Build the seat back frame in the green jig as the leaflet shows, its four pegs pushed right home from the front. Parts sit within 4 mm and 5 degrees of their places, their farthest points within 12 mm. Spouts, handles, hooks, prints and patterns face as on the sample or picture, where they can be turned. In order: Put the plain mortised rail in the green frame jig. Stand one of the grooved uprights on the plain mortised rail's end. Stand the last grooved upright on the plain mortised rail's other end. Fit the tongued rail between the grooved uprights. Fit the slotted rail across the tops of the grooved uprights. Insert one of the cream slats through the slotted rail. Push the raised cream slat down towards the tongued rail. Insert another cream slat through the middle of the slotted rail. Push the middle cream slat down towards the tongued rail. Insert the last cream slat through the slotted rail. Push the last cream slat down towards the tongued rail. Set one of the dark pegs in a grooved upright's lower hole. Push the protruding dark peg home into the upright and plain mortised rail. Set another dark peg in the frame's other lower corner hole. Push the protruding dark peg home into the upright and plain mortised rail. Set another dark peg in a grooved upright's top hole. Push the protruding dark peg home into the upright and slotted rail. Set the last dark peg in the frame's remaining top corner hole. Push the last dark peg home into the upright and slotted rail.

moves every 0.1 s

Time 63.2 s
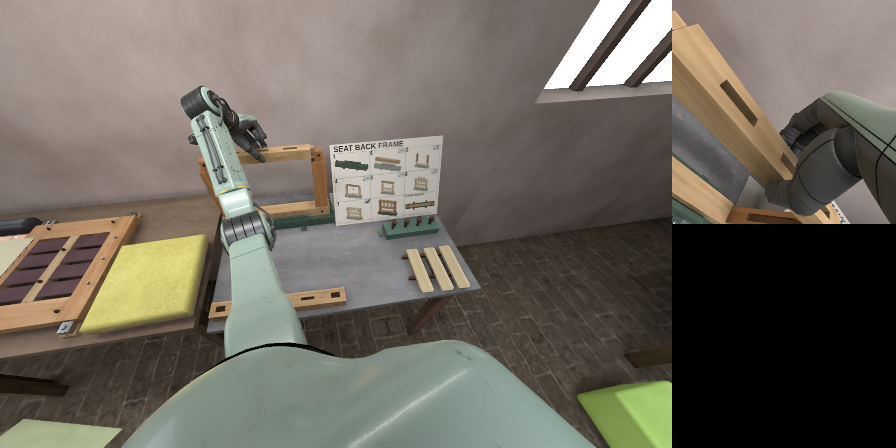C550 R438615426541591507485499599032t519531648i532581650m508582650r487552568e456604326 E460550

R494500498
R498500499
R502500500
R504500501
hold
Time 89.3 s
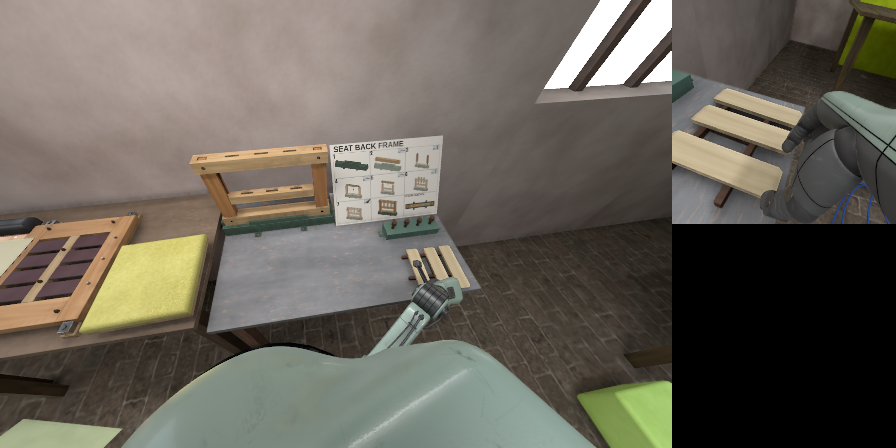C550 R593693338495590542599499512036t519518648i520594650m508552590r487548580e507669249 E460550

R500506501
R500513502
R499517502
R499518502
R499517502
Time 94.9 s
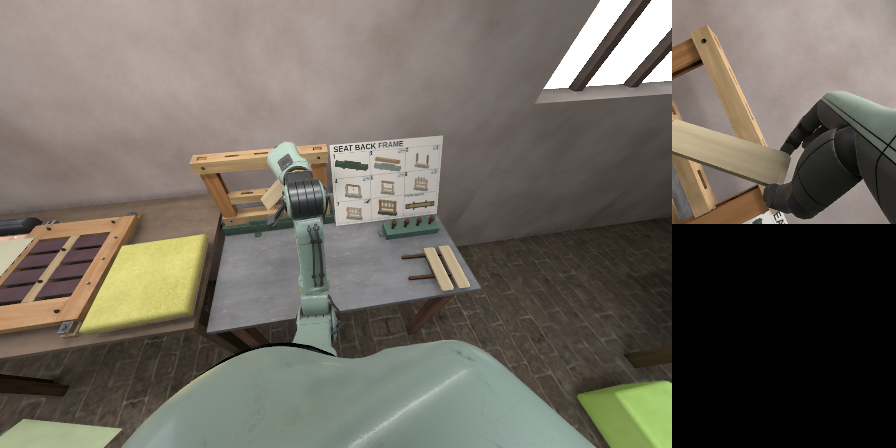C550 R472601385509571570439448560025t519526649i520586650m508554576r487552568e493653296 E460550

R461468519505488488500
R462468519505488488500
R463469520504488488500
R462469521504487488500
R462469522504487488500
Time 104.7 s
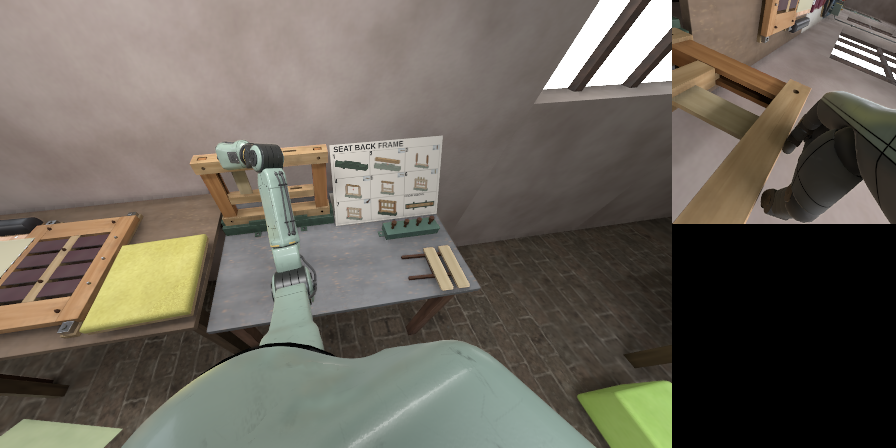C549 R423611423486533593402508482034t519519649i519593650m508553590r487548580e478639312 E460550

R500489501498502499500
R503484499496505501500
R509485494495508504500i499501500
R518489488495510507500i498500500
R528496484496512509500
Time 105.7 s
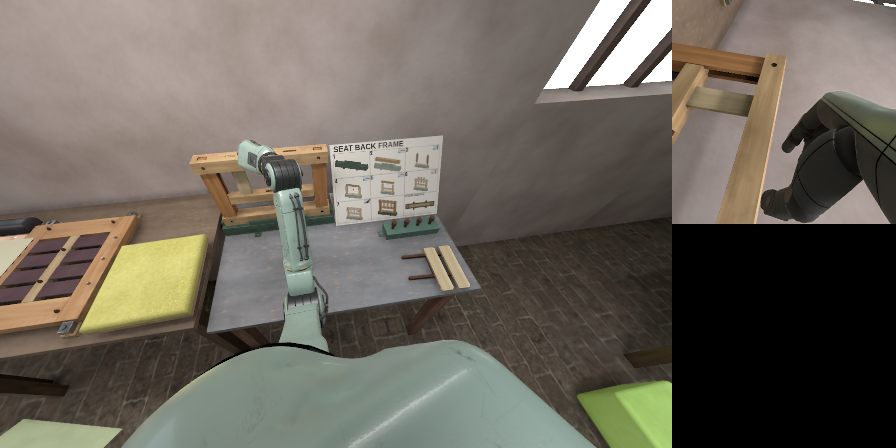C550 R450609408506546589404479518035t519519649i520594650m508553590r487548580e487650299 E460550

R543515477496512514500
R543516477496512514500
R543516478496512514500
R542516478496512514500
R542517478495512514500
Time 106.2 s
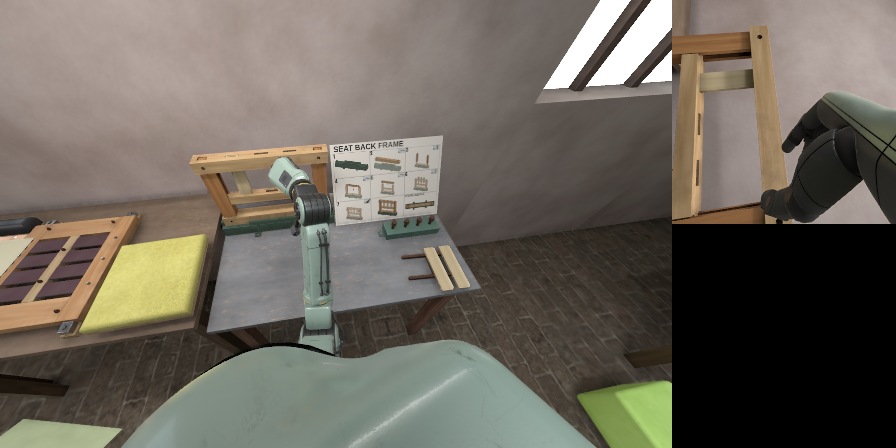C550 R473618395512555583419456540035t519519649i520594650m508553590r487548580e496661282 E460550

R541518479495511514500
R541518480495511515500
R541518480495512515500
R541518480495512514500
R540518481495511514500
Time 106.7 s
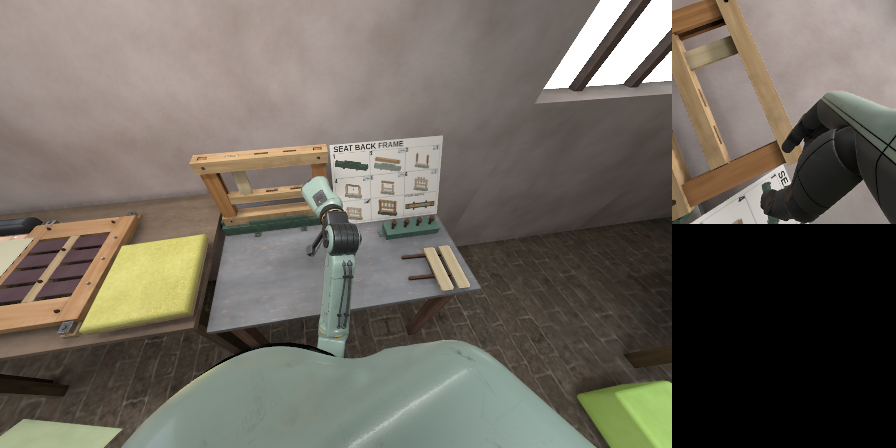C550 R496628384511566575445442559035t519519649i520594650m508553590r487548580e502667265 E460550

R540518482495511514500
R540519482494512514500
R540519482494512514500
R540519482495512513500
R539519482495512513500
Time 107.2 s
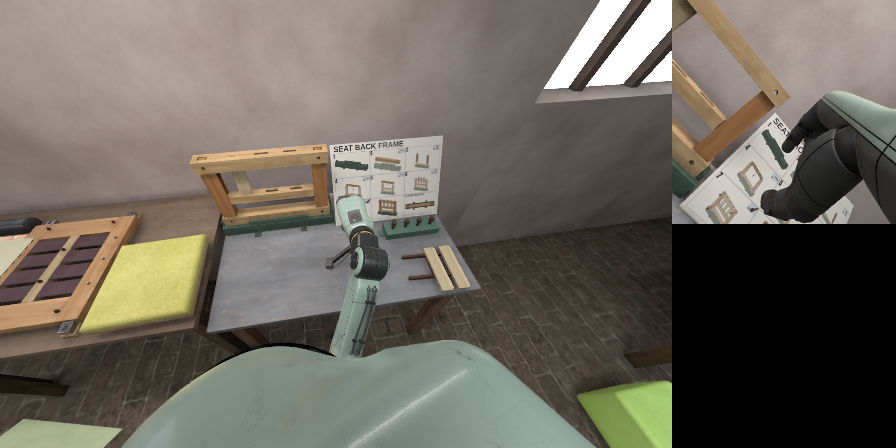C550 R518638373506575566476437574035t519519649i520594650m508553590r487548580e503669253 E460550

R539519483494512513500
R540520484494512513500
R539520484494513513500
R539520484494513513500
R539519484495513512500
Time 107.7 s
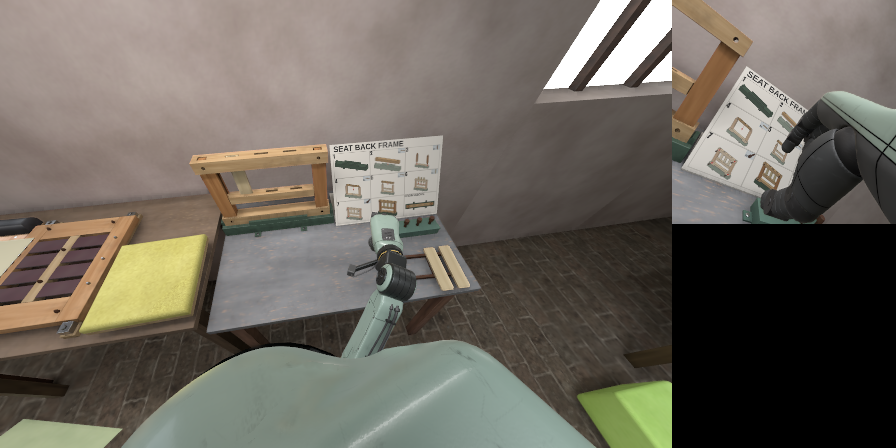C550 R539649364500582557510443582035t519519649i520594650m508553590r487548580e503669247 E460550

R538519484495514512500
R538520485494514512500
R538520486494514511500
R538520486495514511500
R538520486495515510500
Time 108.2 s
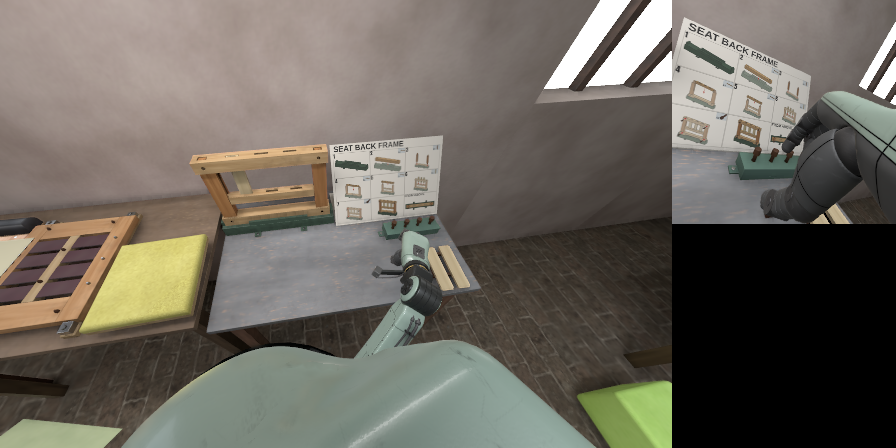C550 R560660355493586550543457580035t519519649i520594650m508553590r487548580e504669247 E460550

R538520486495515510500
R537520487495515509500
R537520487495516509500
R537520488495517509500
R537521488495517508500
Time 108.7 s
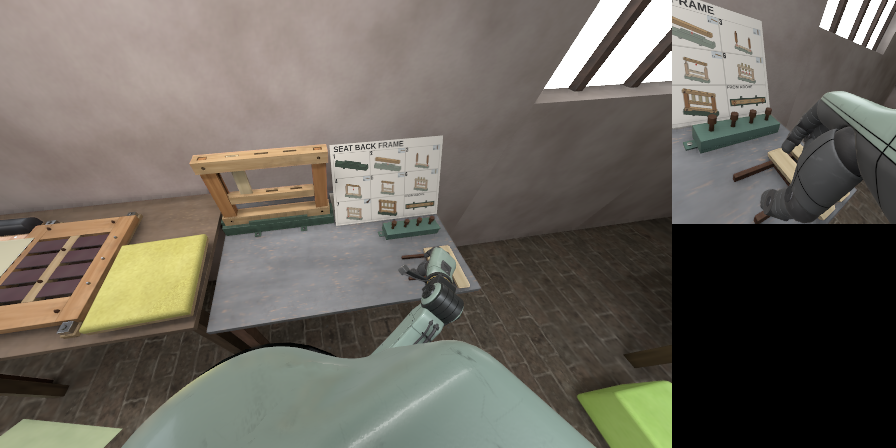C550 R580671348490589545571475566035t519519649i520594650m508553590r487548580e509669250 E460550

R536521489495516507500
R535521489496517507500
R534521490496518506500
R534521491496518506500
R531520493497517505500
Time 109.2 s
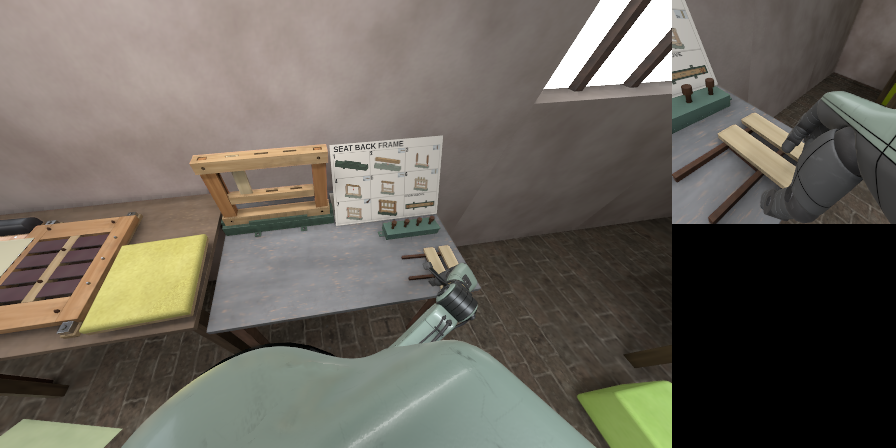C550 R600683342491591541591491541035t519519649i520594650m508553590r487548580e516667254 E460550

R528519494498516504500
R522517496499514503500
R515514498499512503500
R508511499499510502500
R504507500500507501500
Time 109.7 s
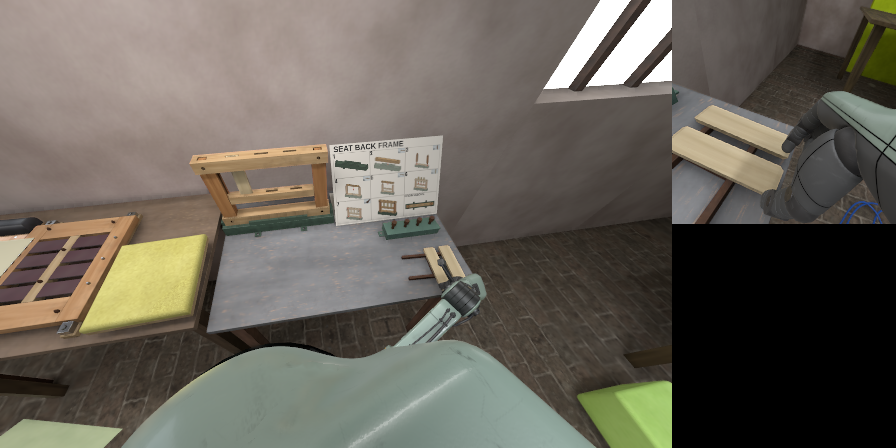C550 R611692339494591541599499517035t519519649i520594650m508553590r487548580e519666256 E460550

R501504501501504500500
hold
R500500500
hold
hold
R500505498500500501500
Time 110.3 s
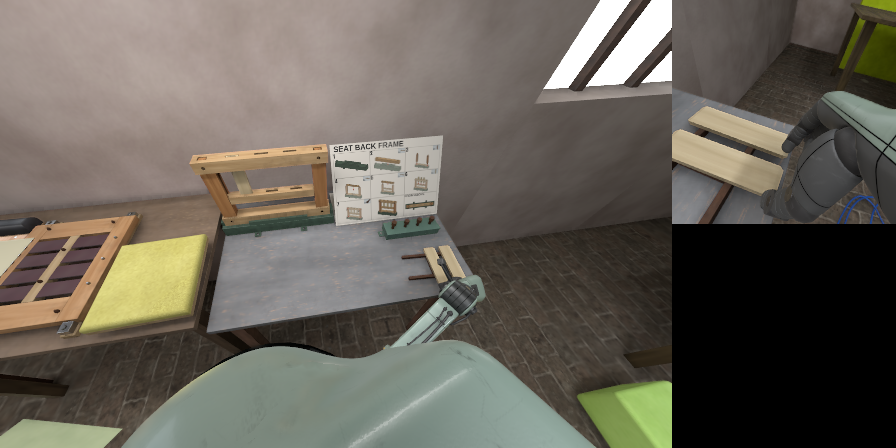C550 R611693340496591542599499513035t519519649i520594650m508553590r487548580e519666256 E460550

R500511496
R500515495
R499516495
R499514498500500501500
R500511501
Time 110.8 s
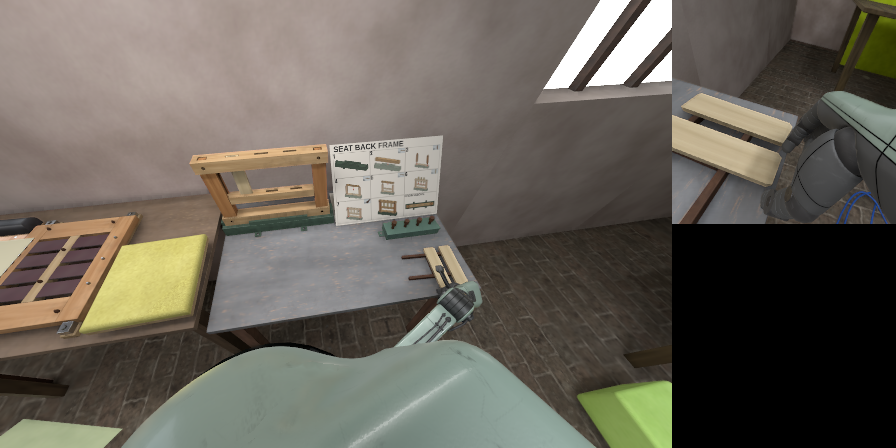C550 R611700338494590542599500513035t519519649i520594650m508553590r487548580e517667255 E460550

R500508503
R499507503
R497505502
R496501500
R495499500
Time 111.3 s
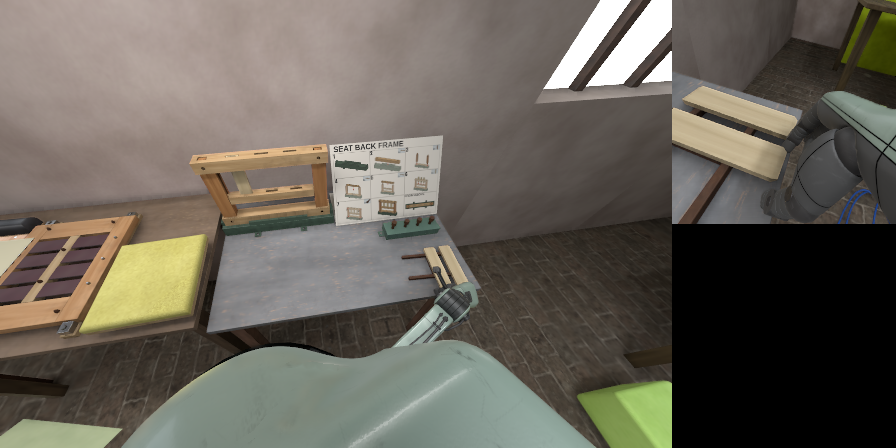C550 R610704339494590542599500513035t519519649i520594650m508553590r487548580e517667255 E460550

R494500500
hold
R498500500
hold
hold
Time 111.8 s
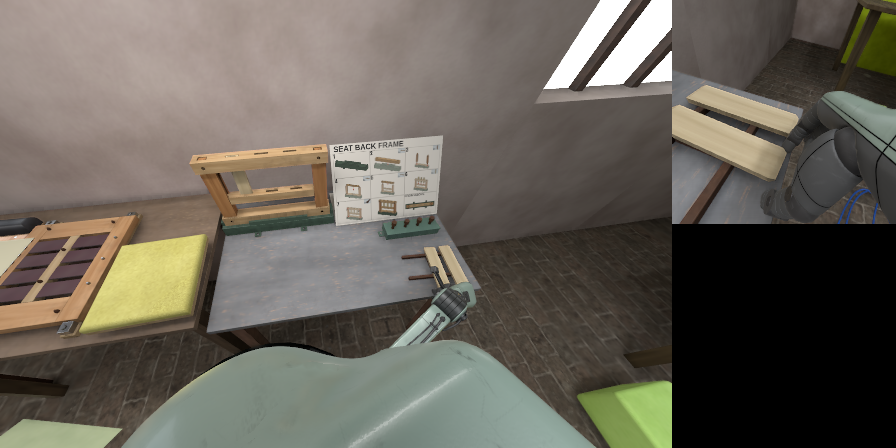C550 R608703339494590542599500513035t519519649i520594650m508553590r487548580e515667254 E460550

R501500502500501500500
R503500504500503500500
R502500506500504500500
R501500506500504500500
R500499504500503499500
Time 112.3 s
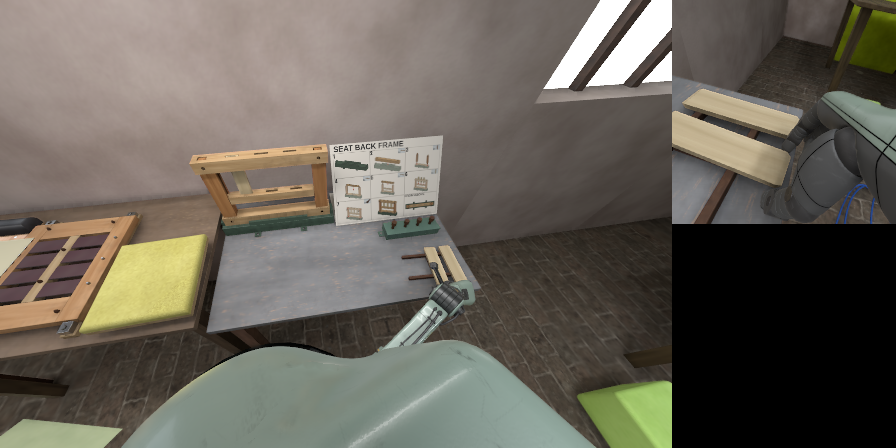C550 R609704341496590542600500508035t519519649i520594650m508553590r487548580e516667256 E460550

hold
hold
hold
Rt500502500i500498500
Rt500505500i500494500
Rt500508500
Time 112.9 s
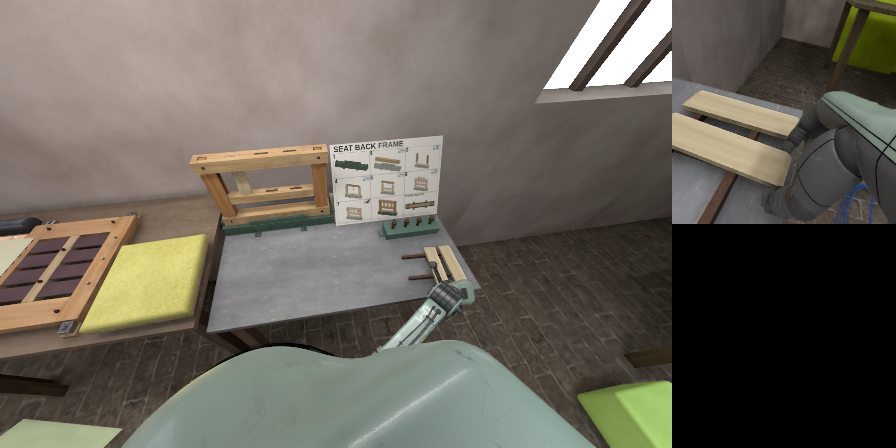C550 R609703341497590543600500507030t519522649i520590650m508553590r487548580e516667256 E460550

Rt500504500i500494500
Rt500503500i500494500
Rt501504499i501493499m500500499
Rt501515497i502484496m500500497r500500497
Rt502526494i504475493m500500496r500500496
R500499500t502528493i504474493m500500496
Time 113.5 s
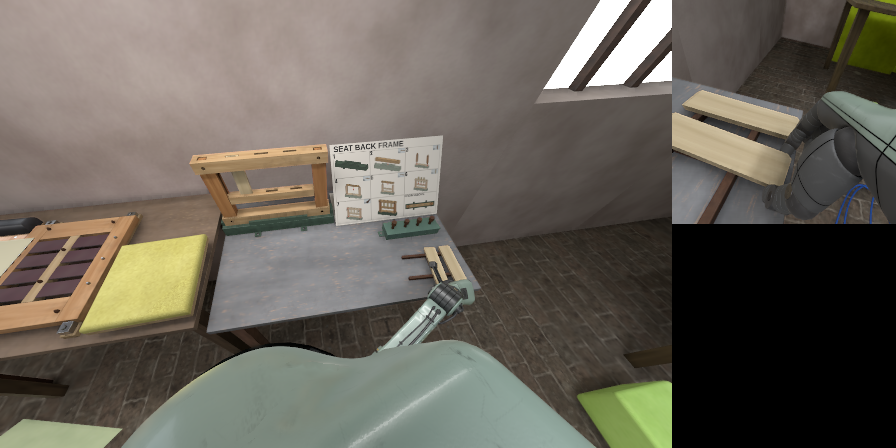C550 R609703341497590543600500507025t520525648i520585650m508553587r487548577e516667256 E460550

R500494500t502529492i504473492m500500496r500500496
R500488500m500500496
R498485501499496500500m500500496r500500497
R494482502499492499500t503528493m500500496r500501497
R488476505499489497500
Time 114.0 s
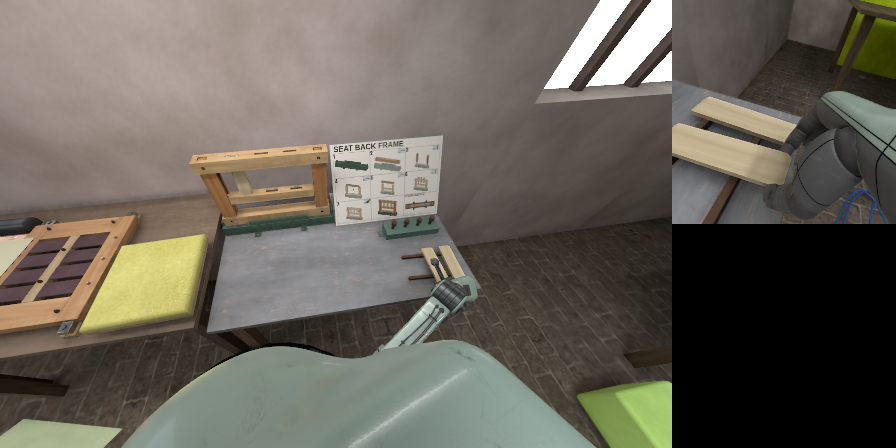C550 R608697342496591542599499513024t519526648i520585650m508553580r487549572e517667256 E460550

R481471508500487496500m500500497r500501497
R474465511501484495500
R469462512501483494500m500501497r500501498
R467461514501483494500
R465462515501482494500i504474493r500502499
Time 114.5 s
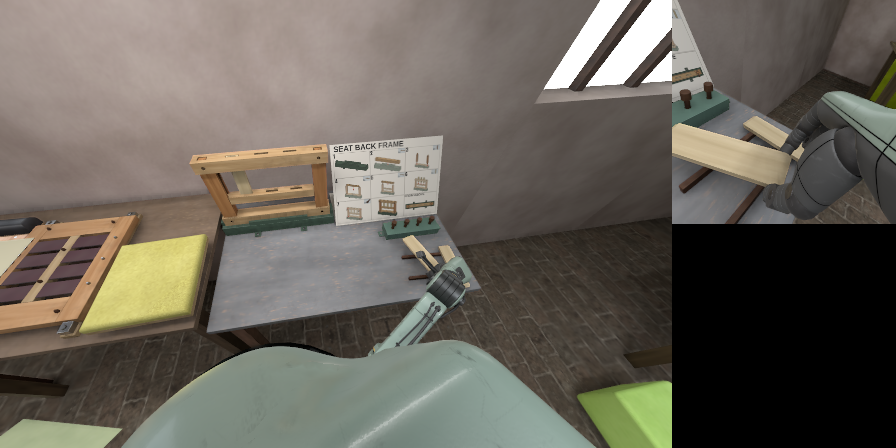C550 R594678348494591540591488540025t519525648i520585650m508554576r487550569e514667256 E460550

R464463515502482493500
R464464515502483492500
R464464516502483492500
R464465516502483492500
R464466516502484491500
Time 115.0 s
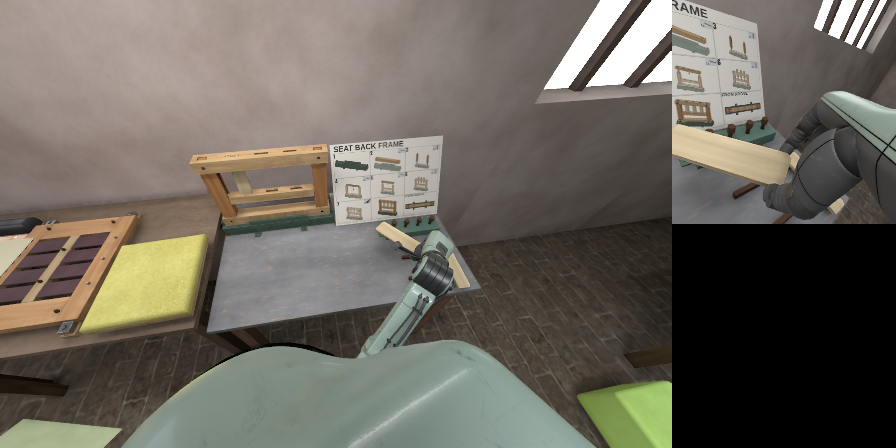C550 R574658356496591541570474566025t519526648i521586650m508554576r487552568e513667258 E460550

R464466516502484491500
R464467516502484491500
R465468516503484490500
R465469517503484490500
R465468517502485490500
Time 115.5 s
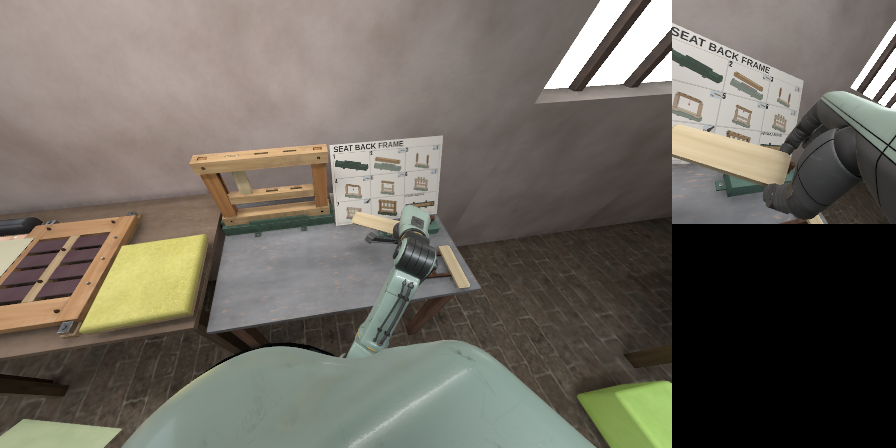C550 R555640365501590544541460582025t519526648i521586650m508554576r487552568e514665265 E460550

R465469516502485490500
R465470516503485489500
R465470516503485489500
R465470516503485489500
R465471516503486489500
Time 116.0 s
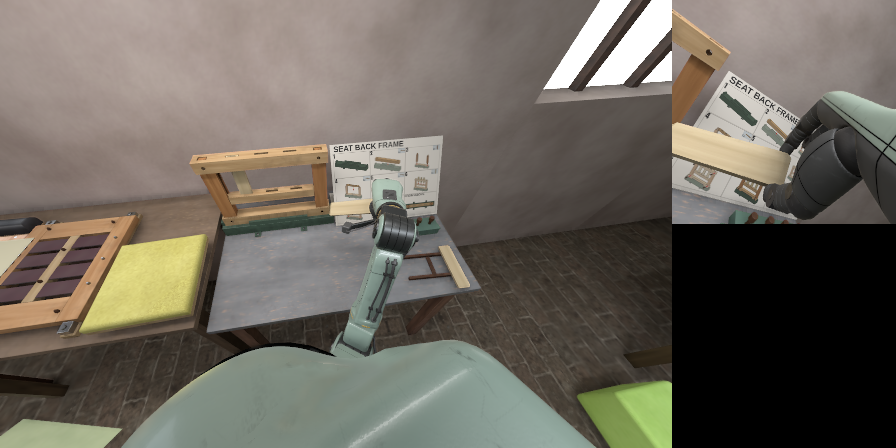C550 R536624374508587549508451587025t519526648i521585650m508554576r487552568e515661278 E460550

R465472516503486488500
R465472516503486488500
R466472516503486488500
R466473516503486488500
R465473516504486489500
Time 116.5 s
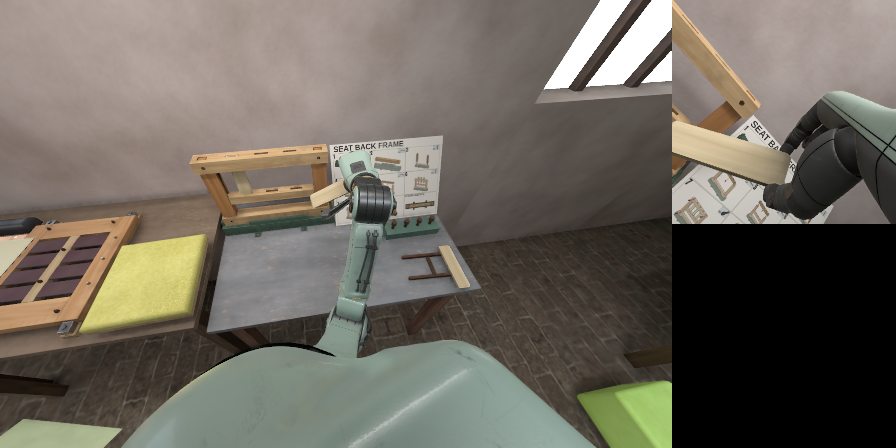C550 R517608383515581556473449582025t519526648i521585650m508554576r487552568e512654293 E460550

R465474516504486489500
R465474516504486488500
R465474517504486488500t504527493i503474493r499500499
R465474517504486488500
R466474517504486488500
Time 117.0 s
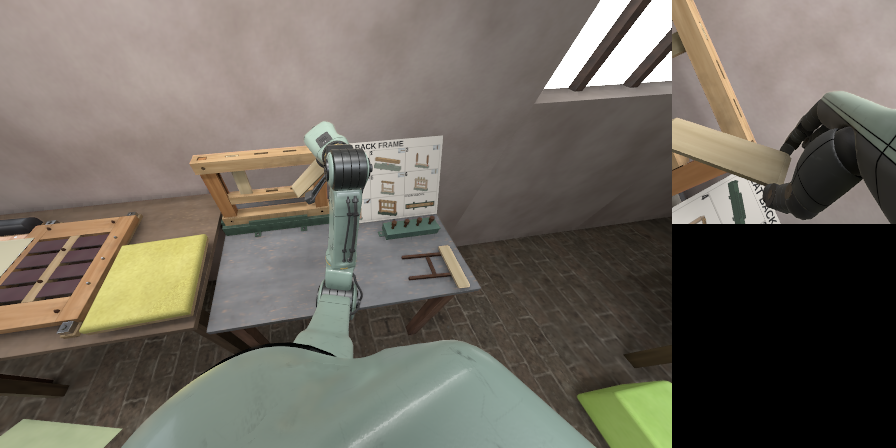C550 R497594393517573566442454567025t520526648i520585650m508554576r486552567e506644308 E460550

R465474517504486488500
R465475517504486489500
R465476517505486489500
R465477518505486489500t503526493i504475493
R464477518505486489500
